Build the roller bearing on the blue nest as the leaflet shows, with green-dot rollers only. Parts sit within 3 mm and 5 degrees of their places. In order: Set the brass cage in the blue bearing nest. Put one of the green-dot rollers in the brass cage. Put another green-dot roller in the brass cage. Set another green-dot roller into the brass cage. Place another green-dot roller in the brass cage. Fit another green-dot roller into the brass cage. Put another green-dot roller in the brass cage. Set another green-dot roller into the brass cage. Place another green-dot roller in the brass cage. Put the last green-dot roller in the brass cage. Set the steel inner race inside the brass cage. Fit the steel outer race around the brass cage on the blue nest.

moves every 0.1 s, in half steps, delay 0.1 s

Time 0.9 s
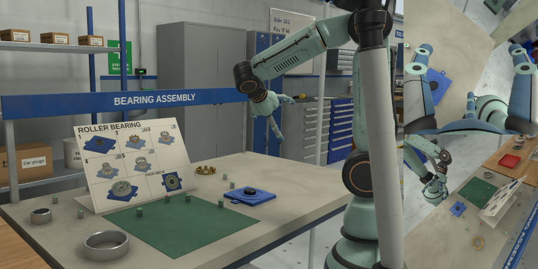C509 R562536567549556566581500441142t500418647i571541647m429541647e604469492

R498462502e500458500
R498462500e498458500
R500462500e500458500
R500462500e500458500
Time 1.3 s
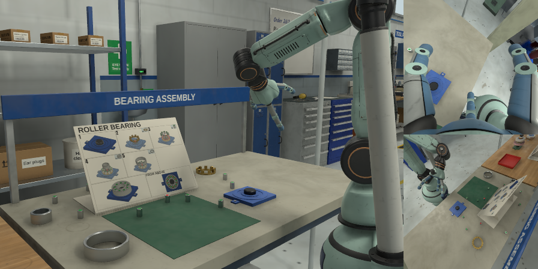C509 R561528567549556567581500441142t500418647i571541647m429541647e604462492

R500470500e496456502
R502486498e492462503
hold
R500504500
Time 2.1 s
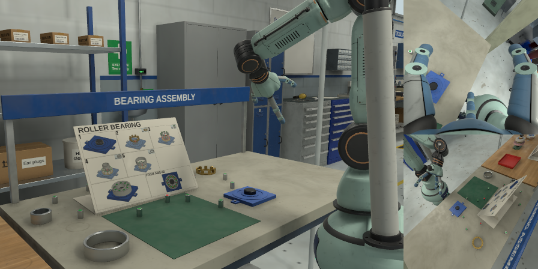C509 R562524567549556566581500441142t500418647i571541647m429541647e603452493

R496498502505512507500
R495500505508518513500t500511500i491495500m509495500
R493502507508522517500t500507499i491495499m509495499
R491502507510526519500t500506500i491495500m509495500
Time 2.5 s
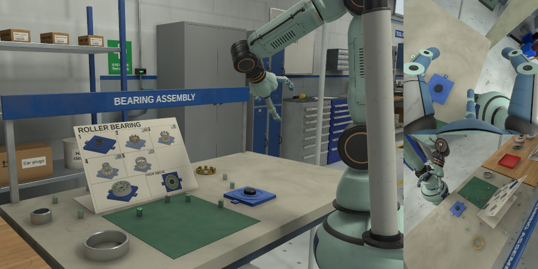C509 R561524568551558564574508433123t500431647i560535647m440535647e601453493

R491504507512528519500t500505500i491495500m509495500
R491506509512528519500t500506500i490494500m510494500
R489506509510528519500t500507500i490494500m510494500
R489506509510528519500t500508500i490494500m510494500
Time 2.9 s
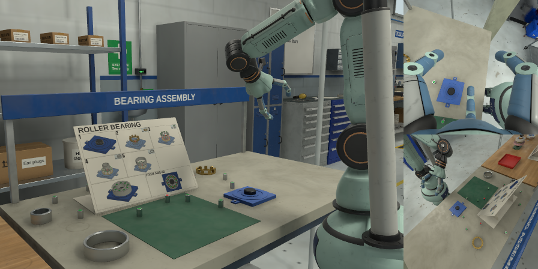C509 R558525570556561556553526419096t500440647i547527647m453527647e594453497

R491506511512528519500t500508500i490494500m510494500
R491508509512528519500t500508500i490494500m510494500
R489510509512528519500t500508500i489494500m511494500
R489512511512528519500t500508500i489494500m511494500
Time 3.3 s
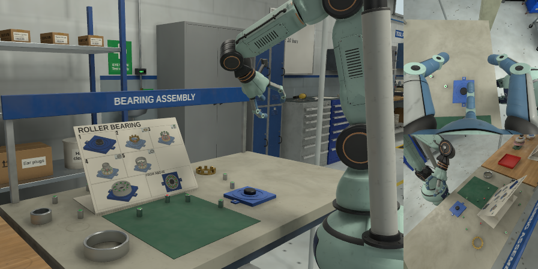C509 R556527572558565549529540413072t500449647i535520647m465520647e589454500

R490512513512528517500t500511500i489494500m511494500
R490512513512528517500t500512500i489494500m511494500
R490512513512528517500t500512500i489494500m511494500
R490514513512528517500t500512500i489493500m511493500
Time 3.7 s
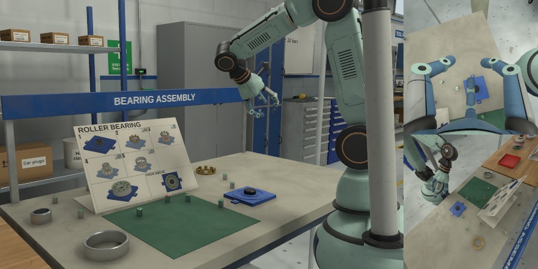C509 R554530574559568542504550413044t500463647i523513647m477513647e584456503

R488514516512530517500t500513500i489494500m511494500
R488516516512530517500t500513499i494497499m506497499
R488516516512528517500t500513499i496498499m504498499
R490516515512528517500t500505500i497498499m503498499
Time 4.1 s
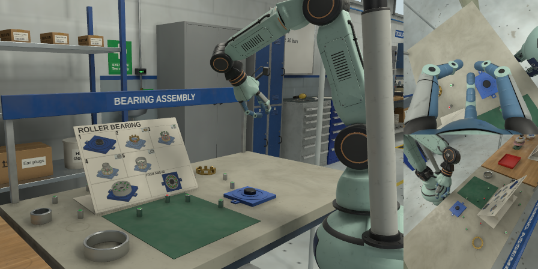C509 R552533577559572536482556419021t500477646i514508647m486508647e581457507

R490516517512530517500t500506497i488493494m512493494
R488516520512530515500t500503500i499499500m501499500
R488518520512530515500t500503501i502501501m498501501
R486520520512530515500
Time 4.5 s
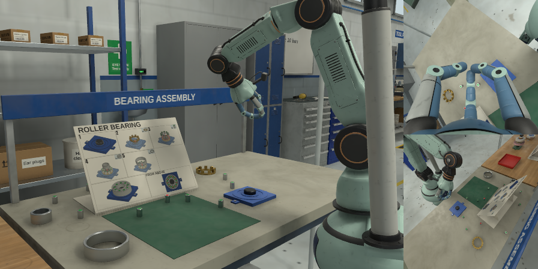C509 R549537581558576529457559432007t500484645i508505645m492505645e577459511

R488520520512530515500t500502499i497498499m503498499
R488518520514530514500t500502500i501501501m499501501
R488520522514530514500t500501500
R488520522512530515500
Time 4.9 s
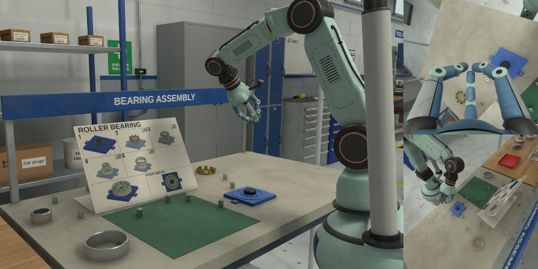C509 R546542585555580524437559450009t500486646i510506646m490506646e573461516

R486520522512530515500
R487520524512530515500i501500500m499500500
R487522524512530515500
R487522526512530515500
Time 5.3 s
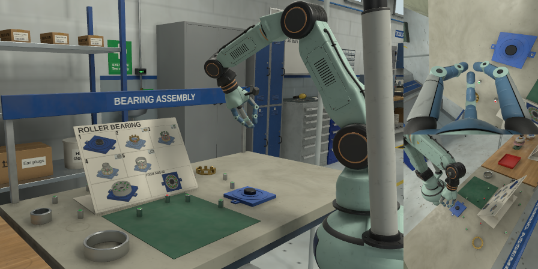C509 R543546590551584518421554472012t500486646i512507647m488507647e570464521

R487520526512530513500
R487520526512530513500
R487522526512532513500
R487524528512532513500
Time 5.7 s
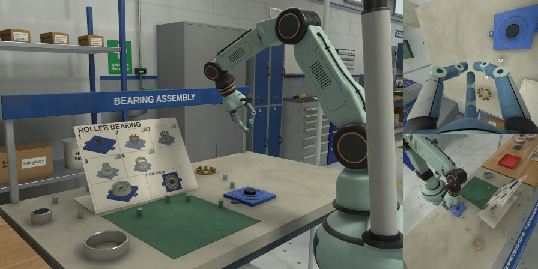C509 R540551595546588514412547497012t500486646i512507647m488507647e568468526

R485522528512530515500
R487522528510530515500
R487522530510532513500
R485524530512532513500
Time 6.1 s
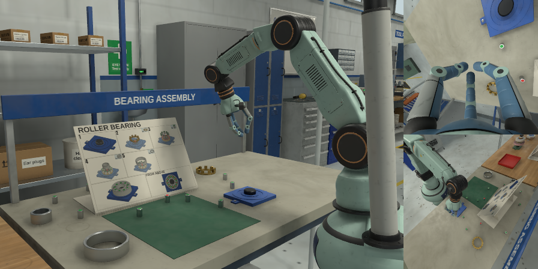C509 R537557601540591511410537522012t500486646i512507647m488507647e566471531

R485524530512532513500
R486522532510532513500
R486522532510530513500
R486524532510532513500
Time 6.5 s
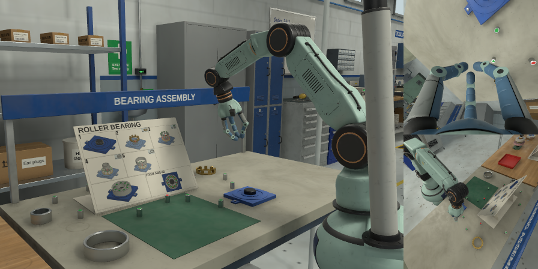C509 R533562609533594508416525549012t500486646i512507647m488507647e563477539

R486524532510532513500
R484524532510532513500
R484522532510532513500
R484522534510532513500
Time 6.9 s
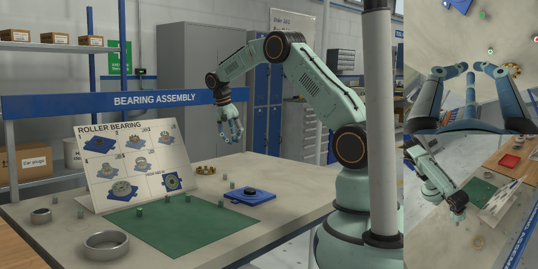C509 R530567615527596508428515567012t500486646i512507647m488507647e562481543

R484522534510532513500
R484524532510532513500
R484524534510532515500
R482522534510532515500
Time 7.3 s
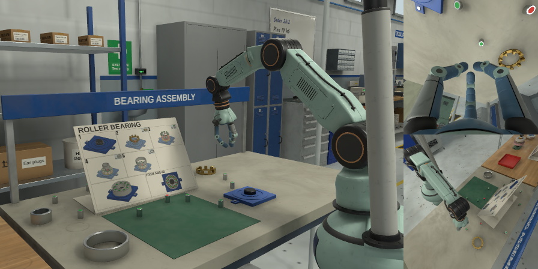C509 R526572623519598509446503584012t500486646i512507647m488507647e561486548

R482524534508532513500
R482524534508530513500
R480524535508532515500
R480522535508532515500
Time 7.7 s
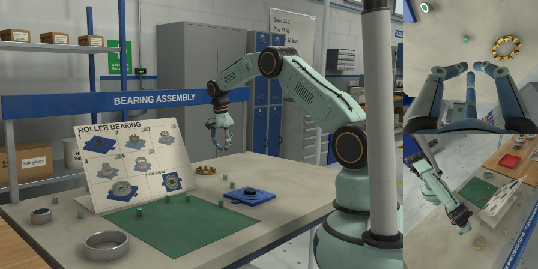C509 R521578630511599511468494595012t500486646i512507647m488507647e560492553

R480522535508532515500
R480522535506532515500
R478524533506532515500
R476524533506530515500
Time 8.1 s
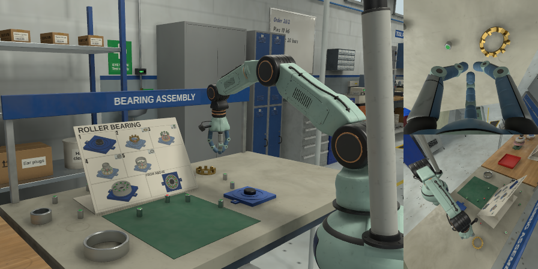C509 R516583639502599514497486599012t500486646i512507647m488507647e559500559

R474522533506530515500
R474522531506532515500
R474522531506532517500
R473522529504530518500
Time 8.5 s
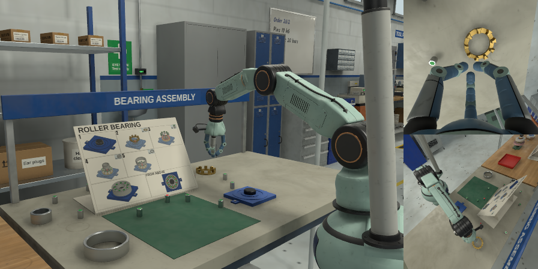C509 R510588645495598517520484597012t500486646i512507647m488507647e558506562

R473520527504528518500
R475518523504526516500
R478514519503522512500
R484510514503514510500
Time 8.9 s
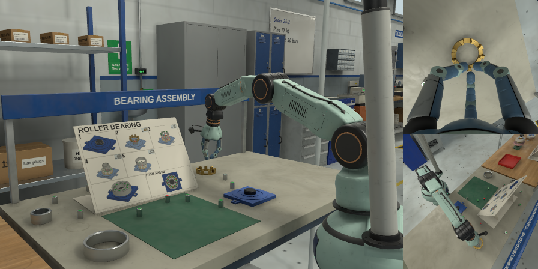C509 R504592651488597521541486590012t500486646i512507647m488507647e557513565

R489508509501508506500
R495504505500506504500
hold
hold
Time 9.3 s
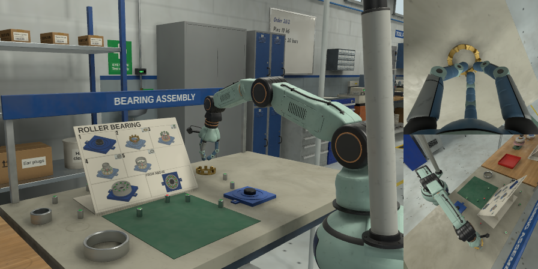C509 R502593653485596523548487587012t500486646i512507647m488507647e557516566

R505520493502498498500
R509542487
R507548491
R502542498
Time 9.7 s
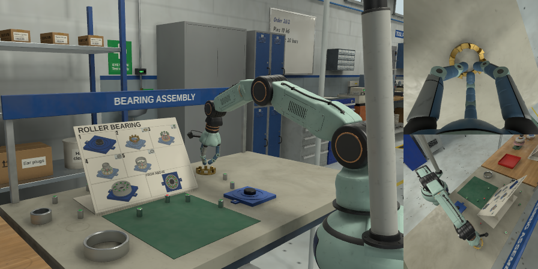C509 R503599651486596524547486587012t500486646i512507647m488507647e557515565

R500534500
R500520500
R500510498
hold
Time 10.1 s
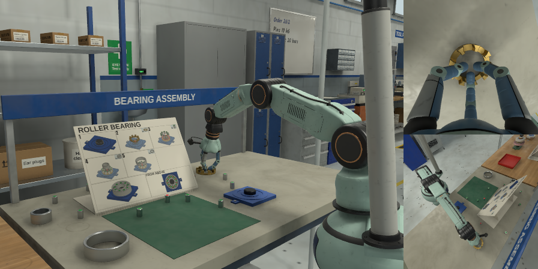C509 R503605651486596523547486587012t500486646i512507647m488507647e556518566

R500500500
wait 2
R504500498
R507500493498500502500
R510500485
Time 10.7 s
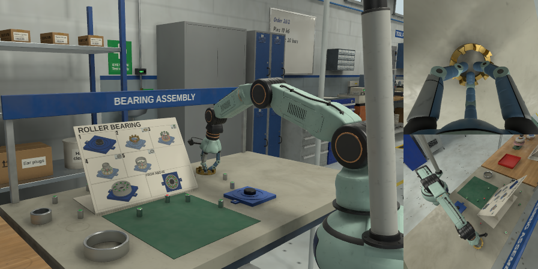C509 R504605650485596523547486587012t500486646i512507647m488507647e556517566

R514500478
R519498470
R524500463
R526500461
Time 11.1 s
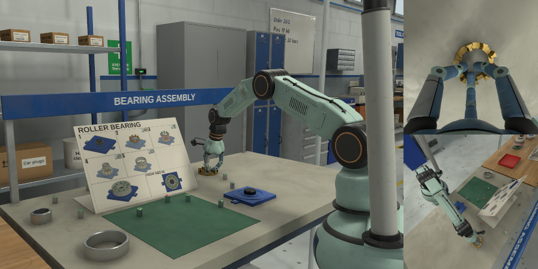C509 R508605644484596523547487587012t500486646i512507647m488507646e558507562

R524500461
R520500467500500498500
R515500474
R510500483m498499500
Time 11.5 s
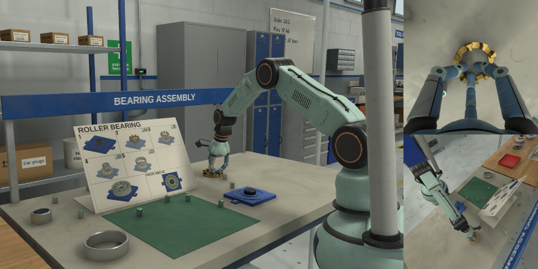C509 R512605637485596523547486587012t500486646i512507647m488507647e559501559

R507500489
R502498498
R498496502
R498490502
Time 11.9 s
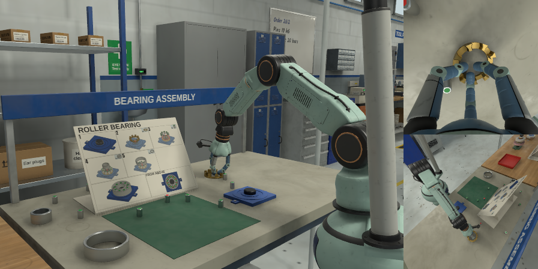C509 R513605636485596523547486587013t500486646i512507647m487506646e560498558

R500480502m501501500
R500466502
R498460500
R500472500
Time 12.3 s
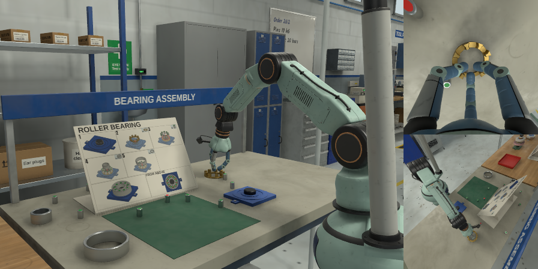C509 R513599636485596523547486587013t500486646i512507647m487507646e561496557

R500492500
hold
hold
Rt500494500i505503500m495503500
R500500500498500500500t500482500i516509500m484509500
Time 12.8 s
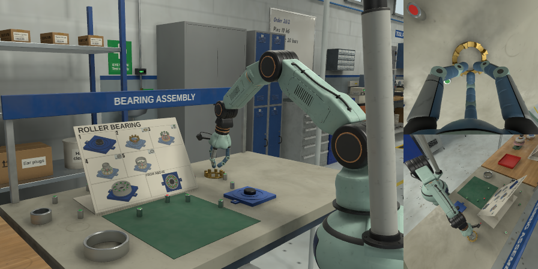C509 R513597636485596523547486587012t500486646i512507647m488507646e561495556

Rt500472500i525515500m475514500
R500500500498502498500t500466500i532519500m468518500
R500500500498502496500t500464500i532519500m468519500
R500500500496500498500
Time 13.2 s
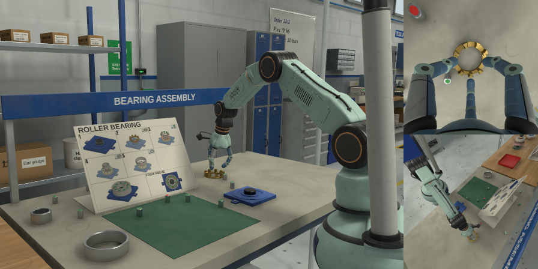C509 R513597636486597522547487587064t500459647i534520647m466520647e561495556

R500498500496500498500
R500498502
R498498502498500498500t500499500
R498498500496500498500m499500500
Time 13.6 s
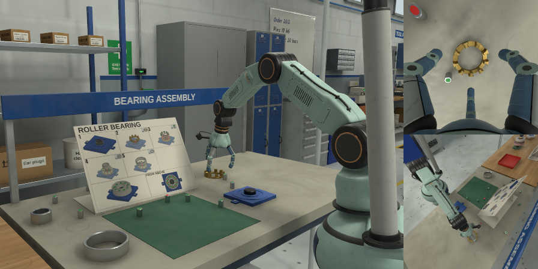C509 R513597636487597520547489587114t500434647i556533647m444533647e561496557

R498498502496502497500
R500498502496502497500
R498500502496500498500
R498500502496500498500
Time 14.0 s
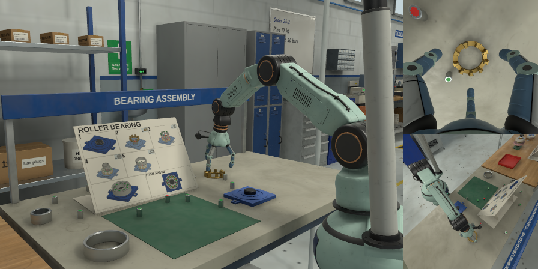C509 R513596636490598516548491587115t500434647i556533647m443533647e560499558

R498498502496500497500
R498498504496500497500
R498500502496500498500
R498500502496500498500
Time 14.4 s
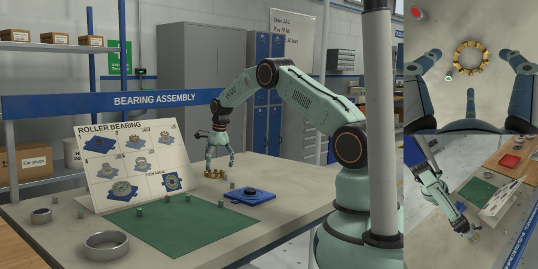C509 R513596637492599513548492588115t500434647i556533647m443533647e559501560

R498500504496502497500
R498500504496502497500
R498500502496500498500
R498500502496500498500
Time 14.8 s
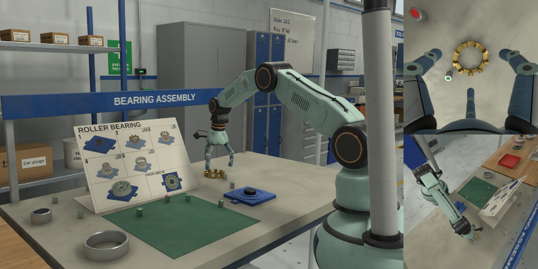C509 R512596637494599510548494587115t500434647i556533647m443533647e559504561

R500500502496500497500
R498500504496500497500
R498502502496502498500
R498500502496502498500
